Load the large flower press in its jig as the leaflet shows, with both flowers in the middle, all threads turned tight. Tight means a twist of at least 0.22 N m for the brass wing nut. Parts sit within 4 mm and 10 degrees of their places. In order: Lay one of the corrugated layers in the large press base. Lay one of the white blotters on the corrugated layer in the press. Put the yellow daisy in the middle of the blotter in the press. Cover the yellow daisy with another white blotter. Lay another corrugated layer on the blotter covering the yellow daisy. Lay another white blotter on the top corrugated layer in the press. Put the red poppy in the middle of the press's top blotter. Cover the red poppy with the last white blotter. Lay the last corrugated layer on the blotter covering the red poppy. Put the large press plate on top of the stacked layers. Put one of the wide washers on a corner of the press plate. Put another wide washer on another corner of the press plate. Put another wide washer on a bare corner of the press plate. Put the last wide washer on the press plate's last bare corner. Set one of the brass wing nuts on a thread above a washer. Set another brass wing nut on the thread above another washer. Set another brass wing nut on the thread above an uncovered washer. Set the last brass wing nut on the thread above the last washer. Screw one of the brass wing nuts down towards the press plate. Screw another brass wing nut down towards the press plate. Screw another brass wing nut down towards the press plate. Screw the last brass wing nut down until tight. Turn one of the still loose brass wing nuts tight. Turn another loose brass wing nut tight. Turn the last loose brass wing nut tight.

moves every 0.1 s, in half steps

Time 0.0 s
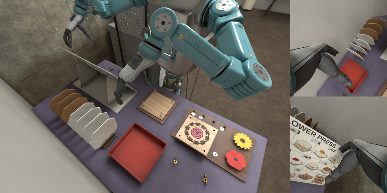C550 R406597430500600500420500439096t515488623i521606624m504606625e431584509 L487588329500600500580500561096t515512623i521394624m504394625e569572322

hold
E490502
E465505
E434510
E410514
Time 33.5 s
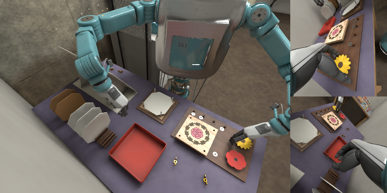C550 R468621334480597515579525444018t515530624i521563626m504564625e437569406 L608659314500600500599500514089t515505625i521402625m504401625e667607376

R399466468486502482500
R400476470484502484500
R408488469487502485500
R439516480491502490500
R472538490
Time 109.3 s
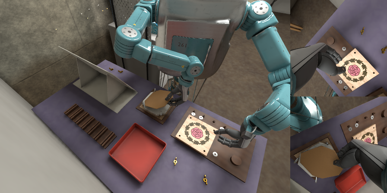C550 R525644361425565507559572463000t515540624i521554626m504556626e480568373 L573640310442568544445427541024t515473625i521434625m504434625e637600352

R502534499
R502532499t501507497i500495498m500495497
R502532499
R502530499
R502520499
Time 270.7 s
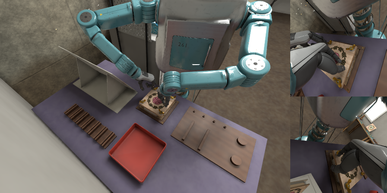C550 R498648389500600500599500514023t515521624i514575625m506544574e428572428 L521650362509597479538477411005t515468625i516440626m506456575e592586349

R511502534i502493499 Li495474502
R527504525i501496500
R538504513i501499500e506500473 Li495472501
R536502494i500502501
R529502480i500505501 Li495471502
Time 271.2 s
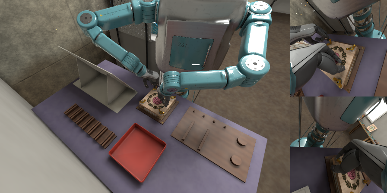C550 R504648393500600500599500514018t515521624i516565624m506544574e429573426 L521650362509597479538477411004t515468625i516441625m506456575e592587349

R517504474i500507501
R505504469i499510502 Li495470501
R496504470i498510501
R490504470i497511501
R484504471i497510501 Li494470502
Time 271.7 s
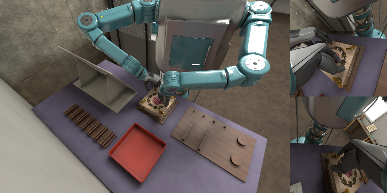C550 R506649387500600500599500514023t515521624i516575625m506544575e430573421 L521650362509597478538476411005t515468625i516440624m506456575e592587349

R481504481
R477502493i499498500
R475500502i500495500
R482500504i500492500
Ri501490500
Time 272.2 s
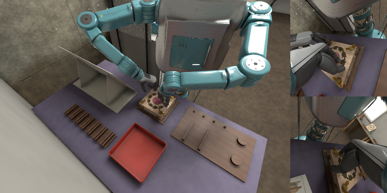C550 R501649386500600500599500514025t515521624i513580626m506544575e429573423 L521650361509597479538477411005t515468625i515439625m506456575e592586349

Ri502489499
Ri502489499 Li495470501
Ri502489499
Ri502490499
Ri502491499
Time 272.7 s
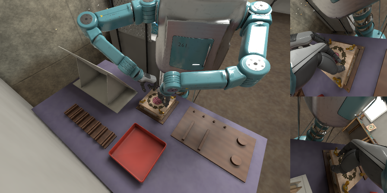C550 R501649386500600500599500514022t515521624i515574626m506544575e429573424 L521650361509597479538477411005t515468625i515439625m506456575e592586349

Ri502491498
Li495471502
hold
Ri501495499
hold
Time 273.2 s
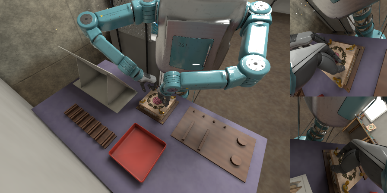C550 R501649386500600500599500514020t515521624i516570625m506544575e429573424 L521650362509597479538477411005t515468625i515439626m506456575e592586349

R494502502i500496500
R485502507i500497500
R481502513
R487502517
R495502516i501498500
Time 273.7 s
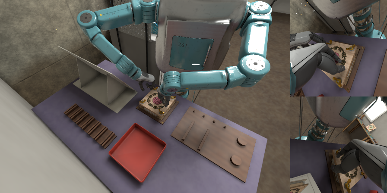C550 R498649388500600500599500514019t515521624i515568625m506544575e428573427 L521650362509597479538477411005t515468625i515439626m506456575e592586349

R497502511i501500500
Ri501502500
hold
Ri500504501 Li495470501
hold
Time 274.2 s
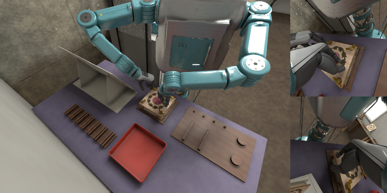C550 R498649389500600500599500514019t515521624i515568625m506544575e428573428 L521650362509597479538477411005t515468625i515439626m506456575e592586349

Ri500505501
R502502499i500506501 Li494469500
R504498492
R504490488500498500500i500507501
R503478491i500506500
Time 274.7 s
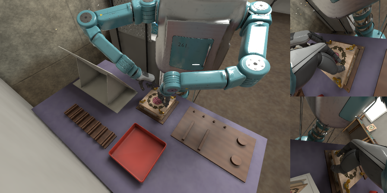C550 R499648388500600500599500514022t515521624i516573626m506544575e428573427 L521650361509597479538477411005t515468625i516439624m506456575e592587349

R511472503i499500500e499484498
R535482524i499498499e501488491
R546504531i500497500 Li494470502
R527528518
R506536500i500499500
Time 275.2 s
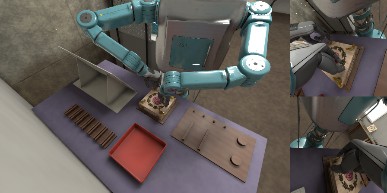C550 R506647392500600500599501515022t515521624i515573626m506544575e429572424 L521650361509597478538477411005t515468625i515439625m506456575e592586349

R495524485 Li495471502
R493508477
R491502473
R490500470
R489500472
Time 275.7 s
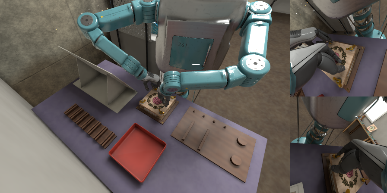C550 R505649388500600500599500515024t515521624i516577626m506544575e430573421 L521650362509597478538477411005t515468625i515440626m506456575e592586349

R486502477i499495499 Li495469500
R480502485i499493499
R480500492i499491499
Ri499490499 Li494470501
Ri500488499
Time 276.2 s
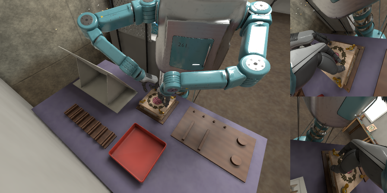C550 R503649386500600500599500515025t515521624i514578626m506544575e430573422 L521650361509597478538477411005t515468625i515439625m506456575e592587349

R492502494i501487498
Ri502487498
Ri502487498 Li494470502
Ri502487498
Ri502487498
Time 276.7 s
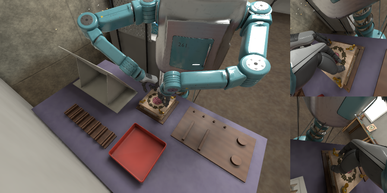C550 R503649386500600500599500515022t515521624i514574625m506544574e430573422 L521650361509597478538477411005t515468625i515439626m506456575e592586348

Ri502487498
hold
hold
hold
hold
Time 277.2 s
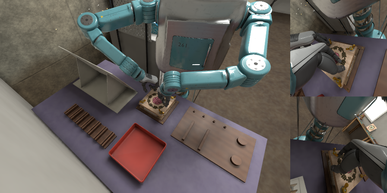C550 R503649385500600500599500514021t515521624i515572625m506544574e430573422 L521650361509597479538477411005t515468625i515439626m506456575e592586348

R485500499 Li495469500
R477500501
R474500504
R477500512
R485502520i501498500
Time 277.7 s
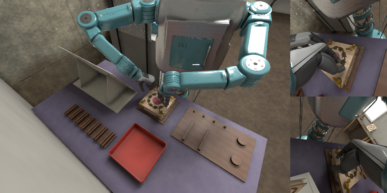C550 R498649387500600500599500514017t515521624i516562624m506544575e429573426 L521650362509597479538477411005t515468625i516439625m506456575e592586348

R495502518i499507502 Li494469501
Ri499509502
R499500503i499508501
hold
hold
hold
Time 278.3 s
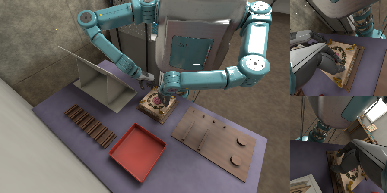C550 R498649389500600500599500514021t515521624i515572625m506544575e428573428 L521650362509597479538477411005t515468625i515439625m506456575e592586349

R499498498
R501494497
R502482499 Li494468501
R501472496e500486500
R510478480e505484477
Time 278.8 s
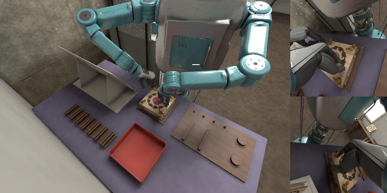C550 R499644389500600500599500514022t515521624i515572625m506544575e428571428 L521650361509597478538476411005t515468625i515439625m506456575e592586349

R520496466e513496456
R517520474
R503536491
R494528506
R490512514
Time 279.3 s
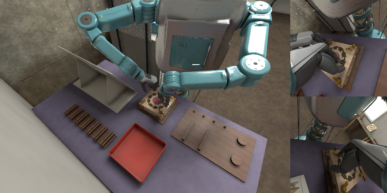C550 R502649386500600500599500514022t515521624i515572625m506544575e430573422 L521650361509597478538477411005t515468625i515439625m506456575e592586349

R487504517
R485502518
R485502520i501497500
R486502521 Li495469501
R489502518i502495500
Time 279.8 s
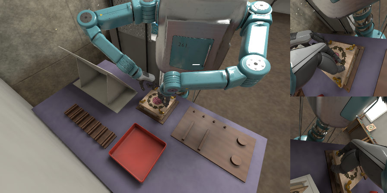C550 R499649389500600499599500513024t515521624i513577626m506544575e428573427 L521650361509597479538477411006t515468625i515439625m506456575e592586349

Ri502493499
Ri503493499 Li495470501
Ri503493499
hold
Ri502496500
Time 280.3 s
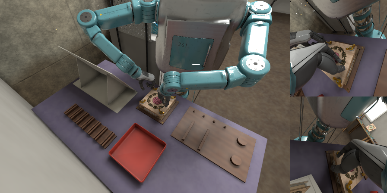C550 R499649389500600499599500513020t515521624i515570625m506544575e428573428 L521650361509597479538477411005t515468625i516439625m506456575e592586349

Ri502498500
Li495471502
R499504503i501501501
R502500493i501502501
R502494487i501503501
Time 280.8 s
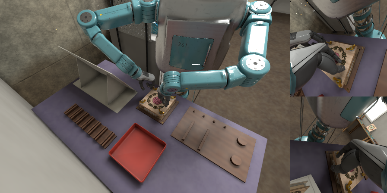C550 R499648389500600500599500514020t515521624i516569625m506544575e428573428 L521650362509597479538477411005t515468625i516440626m506456575e592586349

R501480489
R508472498i499502500 Li494469501
R535480512
R552500519e508498468
R536526513i499501500 Li495468500
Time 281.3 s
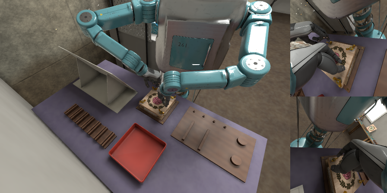C550 R507645391500600500599501515021t515521624i516572626m506544575e429571424 L521650362509597479538477411005t515468625i515440627m506456575e592586349

R509536501 Li495468499
R492526490 Li495469499
R488510483 Li495471498
R487502481 Li495472498
R486500475 Li496474498
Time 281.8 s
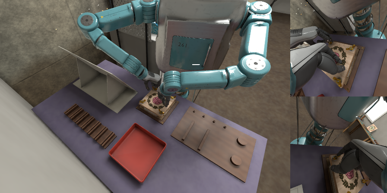C550 R506649389500600501599500515023t515521624i516576626m506544575e430573421 L521650362509597478538477411004t515468625i515441627m506456575e592586348

R484500471i499497499 Li496476497
R485502473i499495499 Li497480497
R490502482i499492499
Ri499488499
Ri499486498 Li496483504
Ri499485498 Li496484505
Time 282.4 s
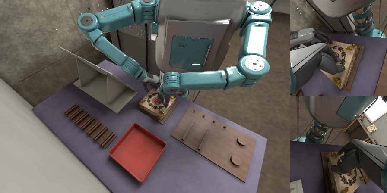C550 R505649386500600501599500516026t515521624i516580626m506544575e430574420 L521651362509597478538476411006t515468625i516438621m506456575e592587349

Ri499483498 Li496484506
Ri499482498
Ri499481497 Li496483505
Ri499481497 Li496482505
Ri500480496
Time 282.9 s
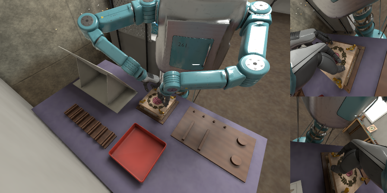C550 R505649387500600501599500516025t515521624i514578626m506544575e431574420 L521650362509597478538477411004t515468625i516441624m506456574e592587349

R487500485i501479496 Li496480504
R482502483i501478496
R475502483i501477495 Li496478503
R471500482i502476495
R473502482i502473494 Li496478502
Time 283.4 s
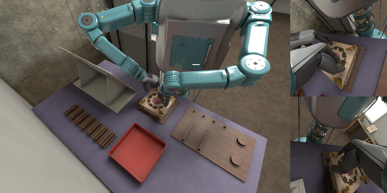C550 R504649387501600501599499516027t515521624i514583626m506544575e430574421 L521650362509597478539477411004t515468625i516441626m506456574e592587349

R477502482i503469494 Li496477502
Ri503466493
Ri504464492 Li496477502
Ri504462491 Li496476502
Ri505460490 Li495476502
Ri505459489 Li495476502
Ri505458489 Li495475502
Ri505458488
Ri507458488
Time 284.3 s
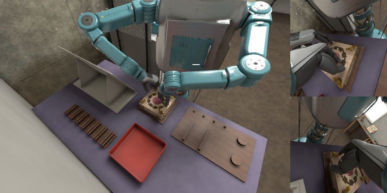C550 R504649387501600501599499516027t515521624i513582626m506544575e430574421 L521650362509597478539477411005t515468625i516440625m506456575e592587349

hold
Li495474502
hold
Li495474501
hold
Li495474501
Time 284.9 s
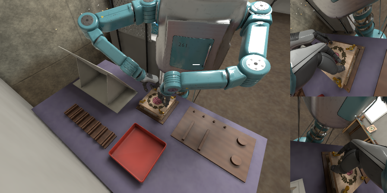C550 R504649387501600501599499516026t515521624i516582626m506544575e430574421 L521650362509597478539477411005t515468625i516439624m506456575e592587349

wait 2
Li495474502
R478502484t500501500i500480497 Lt500503500i495471502
R491502492t500507500i499495499 Lt500509500i496464500
R509500501t500511500i499499499 Lt500510500i496460499
R519484506t501505499i500493500m500500499 Li496458498
R520466508501504502500t502514495i502482498m500500497e502480493 L499520503i496458498
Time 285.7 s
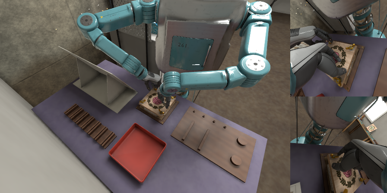C550 R506647387500600500599500514016t515530624i515578625m506544574e430573421 L521650361509597478538476411017t515478625i516434624m506456575e592586348

R515462493499512511500t503529488i504466491 L499498503
R508466472500520519500t499495501i499500500m500500501 L497474499500498500500i496462498
R506472460499526523500t498490505i498507503 L491464473508488504500
R508480460500528525500t499487506i498506504 L485460448516478510500i501512502
R508510468501524521500t500497502 L484476434521474512500i503528503
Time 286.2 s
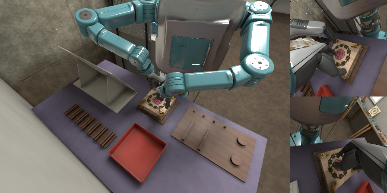C550 R508640380481598502598519494009t515532624i515568626m506544574e434566412 L518642354507599487549485414033t515479625i513405625m506456575e593585348

R506538475501518515500i500494500 L482494432521474514500i503527502
R502548487501510508500t501509498i501490498m500500499 L484502444518478511500i502516500
R501544496t500500499i500496500m499500500 L488502458513484508500
R500538500t500498500i500499500 L494502477506490504500i500503500
R498534501m500500501e508510491 L498502492501496502500
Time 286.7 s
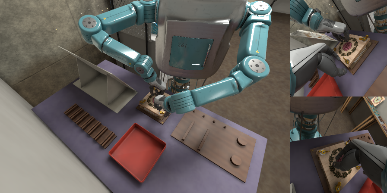C550 R509650377477597503596524488003t515533624i516558625m506544574e437570405 L515642343500600500562500422022t515478625i515427626m506456574e592588349

R498522501e504504494
Ri499505501
Ri499507502
Ri499509503
Ri498510503
R490516503i498511503
Ri498512503
Ri498513504
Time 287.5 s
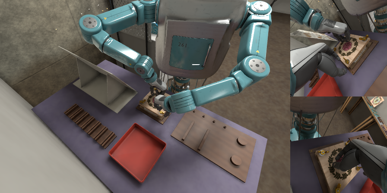C550 R510651377477597503597523488003t515532624i516556623m506544575e438570405 L515642343500600500562500422022t515478625i515427626m506456574e592588349

Ri498514504 L497502499
Ri498515504 L496514499
Ri497516504 L496528501
Ri497517503 L496532501e493508504
Ri497518503 L498530501
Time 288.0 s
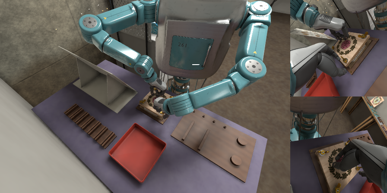C550 R510650377477597503597523488003t515532624i516557624m506544575e438570405 L515648344500600500562500422022t515478625i515427626m506456574e591589350

Ri497519503 L507518502
Ri497520504 L516508510
L521502512
Ri497521503 L521502512
Ri497522503 L520500510
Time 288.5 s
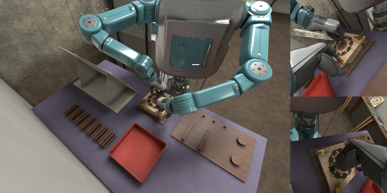C550 R509650377477597503597523488004t515532624i516558625m506544575e438570405 L519649346500600500562500422023t515478625i514425626m506456574e596591349

Ri497523503 L519502506i501503500
Ri496523503 L521502499
Ri496524503 L520502491
L515500482i502506499
Ri496525503 L510500480
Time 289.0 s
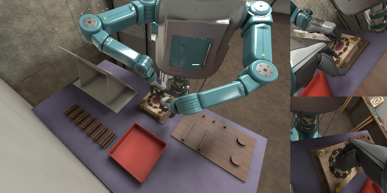C550 R509650377477597503597523488004t515532624i516558624m506544575e438570405 L523649346500600500562500422023t515478625i515424626m506456574e601592347

L507500483i501508499
Ri496526503 Li500508499
Ri496527503
Li500507498
Ri496528503
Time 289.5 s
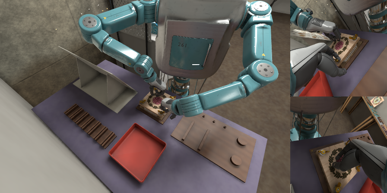C550 R509650377477597503597523488004t515532624i516559625m506544575e438570405 L524649344500600500562500421021t515478625i516429625m506456574e601591347

hold
Ri496529502 Li499504500
Li499503500
Ri496530502 L498500492
L496502487i499502500
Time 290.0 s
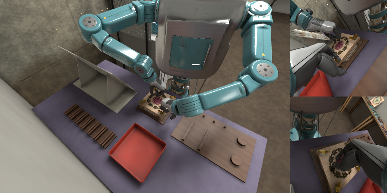C550 R509650377477597503597523488004t515532624i516559625m506544575e438570405 L524649344500600500562500421020t515478625i515430625m506456574e601591347

Ri496530502 L492502482
Ri496531502 L487502481i499501500
L486500482
L487500487i499500500
Ri496532501
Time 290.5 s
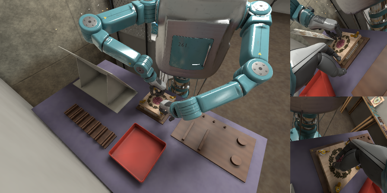C550 R509650377477597502597523488004t515532624i516559625m506544575e438569405 L522649342501600501561500421020t515478625i516430625m506456574e596591348

Li498499500
Ri495533501
Li497498499
hold
Li496497500
Ri495532502 L486500488i496497500
L480500485
Ri496531502 L476500485i495497500
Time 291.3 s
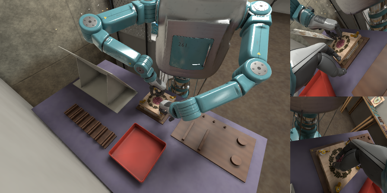C550 R509650377477597502596524488005t515532624i516560624m506544575e437570405 L522649341501600501560500420020t515478625i517430625m506456574e595591349

L475500483i495495500
hold
hold
Ri496530502 L478502484i493493501
Li492493501
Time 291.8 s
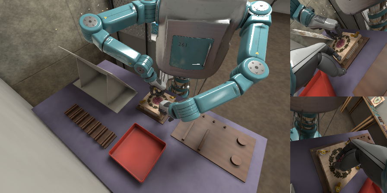C550 R509650377476597502596524488005t515532624i516560624m506544575e437570405 L521649341502600501559500419020t515478625i519430625m506456574e593590349

Li491493500
Li491492500
R496520501503502501500i496529503 L483502487i490492499
R496520501503508501500 L497502497
R496520501501516502500 L506494506i490492499
